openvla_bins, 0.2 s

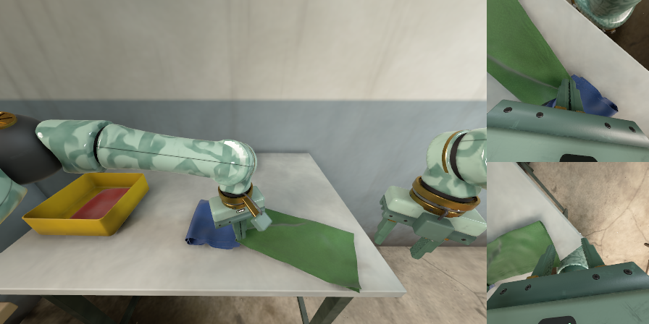R 319 170 336, 0 85 53, 87 26 -42, 51. L -8 177 403, 5 85 53, -94 22 -26, 1. Base. Head 0 32. Camera 1242, 0 -85 -52

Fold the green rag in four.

128 128 128 128 128 128 117 128 136 129 128 128 128 3 128 128 128 128 128
